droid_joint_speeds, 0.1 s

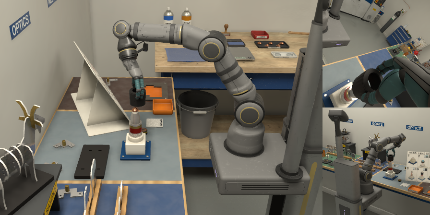R joints 11 26 -4 65 33 108 -119, 457 -14 1093, -1 -1 -100, -32 95 -1, 51, tips 13 8 104, 18 72 105, 3 71 105. Torso joints 516. Base. Camera 398 1151 1648, -2 -88 -47, -100 1 1

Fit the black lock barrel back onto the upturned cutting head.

[-0.04, 0.16, 0.09, -0.07, -0.24, 0.06, -0.49, 0.54, 0.000, 0.000, 0.000, 0.000, 0.000, 0.000, 0.000, 0.000, 0.000, 0.000, 0.000, 0.000, 0.00]
